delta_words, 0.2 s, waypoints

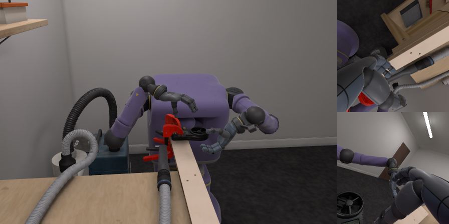R 74 438 1115, 48 86 -18, 69 -49 -53, 83, tips 17 -11 104, 26 92 106, 7 92 106. L 148 477 941, -97 -11 -23, 15 -98 -13, 56, tips 17 -4 105, 26 -76 106, 7 -76 106. Camera 1491, 0 36 93, 100 -1 0

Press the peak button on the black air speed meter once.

R right 1 up 25 tipaway 0t500500500i500501500m500501500 L right 0 close 1t500500500i500500500m500500500
